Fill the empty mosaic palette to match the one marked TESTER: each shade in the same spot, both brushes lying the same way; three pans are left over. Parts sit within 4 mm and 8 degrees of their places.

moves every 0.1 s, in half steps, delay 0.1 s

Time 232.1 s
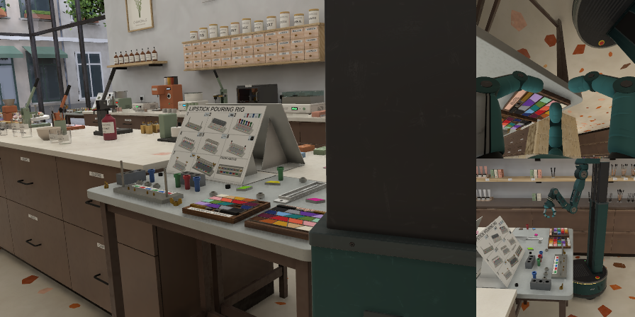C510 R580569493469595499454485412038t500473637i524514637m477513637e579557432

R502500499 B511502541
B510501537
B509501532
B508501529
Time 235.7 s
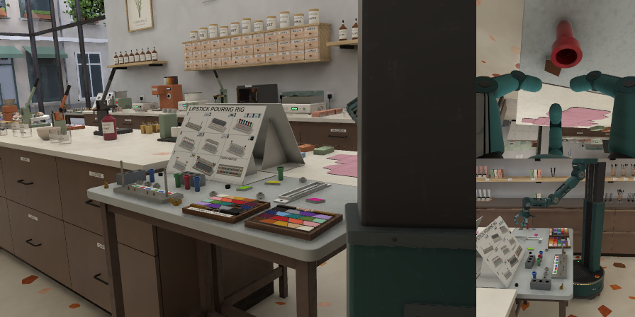C510 R607579564517590540437479575042t500471637i526515637m475515637e579525489

R505514503500506500500
R503524503
R502532501500504500500
R500522500
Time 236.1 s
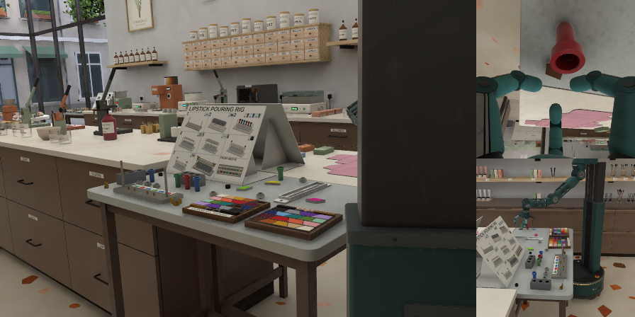C510 R608582565518590539440479577042t500471637i526515637m475515637e579524490

hold
hold
hold
R502506500
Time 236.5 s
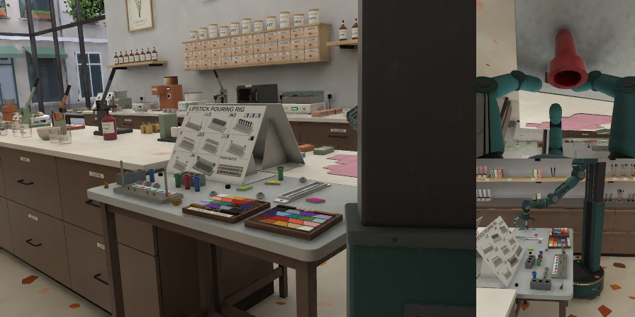C510 R608585565519590539440478577042t500471637i526515637m475515637e579523490

R502512500500498500500
R500514500
R500512498t500504500i497499500m503498500
Rt500506500i496497500m505497500
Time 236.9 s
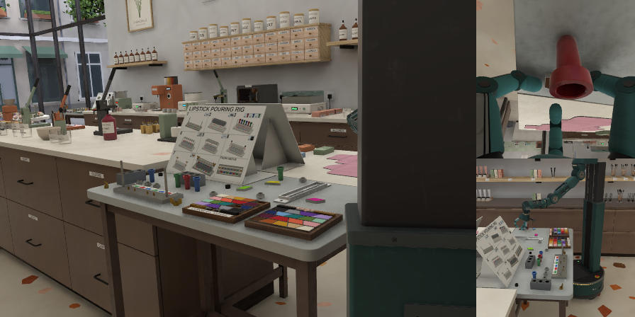C510 R608587564518590539440479577042t500471637i526515637m475515637e579523490

R500502500
Rt500504500i496497500m505497500
Ri496497500m504498500
Rt500499499i498499499m501499499
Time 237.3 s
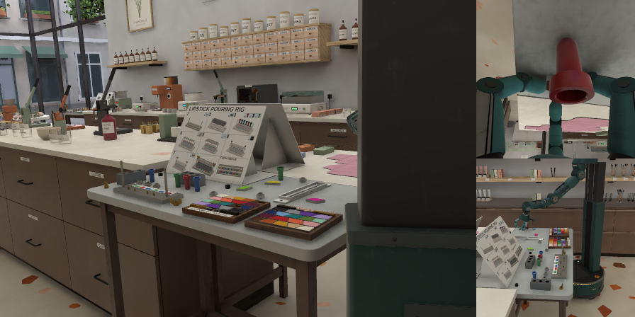C510 R608588564518590540440479577030t500477637i522512637m481511637e579523490

Rt500501497i496497496m503498497
Rt500504496i493496495m505497496
R500496500t500505497m506497496
R496476499500498500500t500507497i492495497m505497498
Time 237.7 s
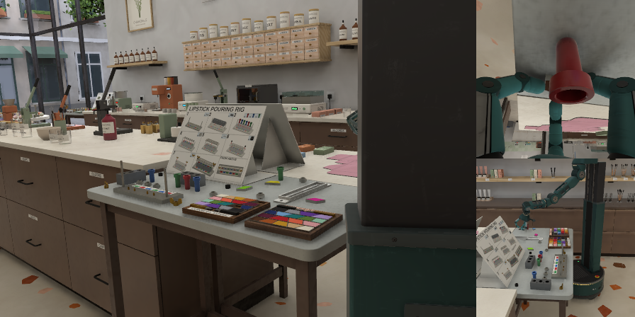C510 R608588564518590540440478577027t500475636i520512636m486508633e579523490

R487456497502494500500
R464440494506484499500i492495496
R443432487508476498500
R422434483508468498500
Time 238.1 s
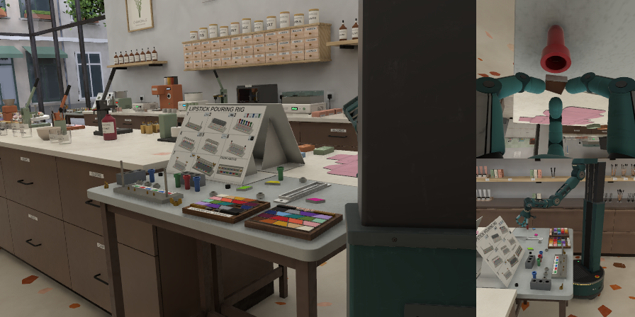C510 R601575563514588545432476569024t500476637i520512637m489507632e576531485

R403450480510458498500
R388470479505452497500
R384488480498450499500
R384498480492448500500
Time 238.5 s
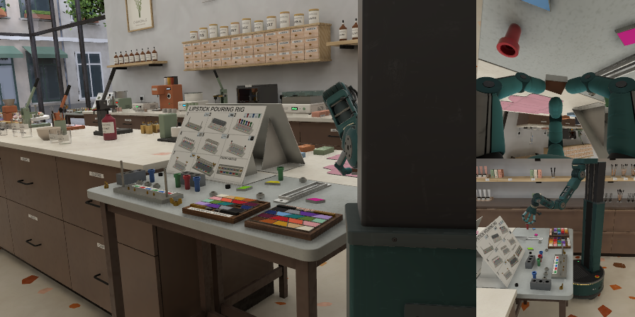C510 R581568560502586550415475546024t500476637i520512637m489507632e569538478

R384502480489448498500
R385500482491450498500
R387498482494450499500
R386500480496450501500
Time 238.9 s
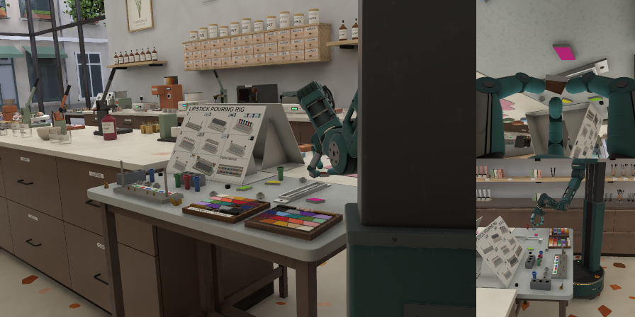C510 R552568555483590541403479507024t500476637i520512637m489507632e558540474

R386500480499450502500i492494495
R384500480500450502500i492494495
R387502482500450500500i492494495
R391520483500452500500i493494495
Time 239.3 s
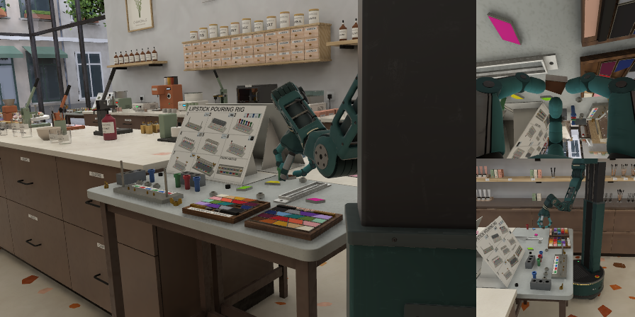C510 R526568550470590531407478471024t500476637i520512637m489507632e550540471

R402546484500456502500i493494495
R427560486500468502500i493494495
R459558491500482502500i493494495
R483542498500492502500i493494495
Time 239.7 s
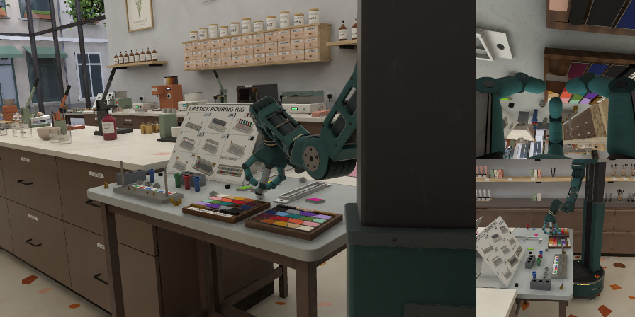C510 R511578547463590523416478450024t500476637i520512637m489507632e546540469

R496520499i493494495
Ri493494495
Ri493493495
Ri493493495
